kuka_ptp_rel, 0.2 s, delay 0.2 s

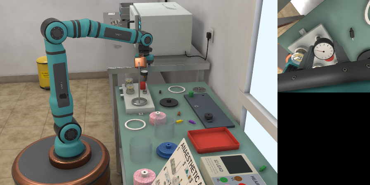R joints -35 -6 112 0 73 132, 494 302 117, 0 0 -100, 99 -12 1, 46. Base. Camera 685 -1605 849, -11 90 -41, 99 11 -1

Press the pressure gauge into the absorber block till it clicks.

PTP_REL {A1 -0.06, A2 0.11, A3 0.60, A4 0.00, A5 -0.72, A6 0.06}
GRIP(38.4)
